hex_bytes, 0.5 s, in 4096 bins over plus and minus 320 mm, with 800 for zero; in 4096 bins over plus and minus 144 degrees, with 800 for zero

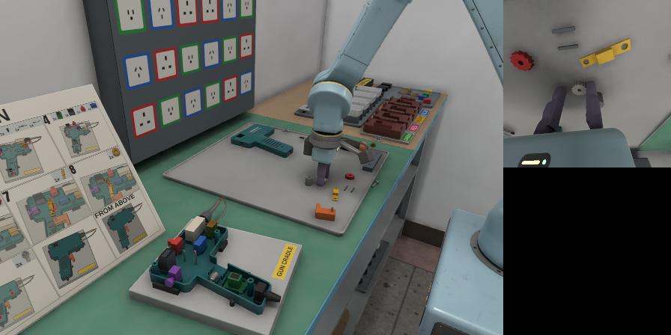R 162 396 706, 0 100 0, -42 0 -91, 33. Base. Camera 414, 1 46 89, 100 -1 0

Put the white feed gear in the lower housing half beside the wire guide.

800800800800800800C77800800800
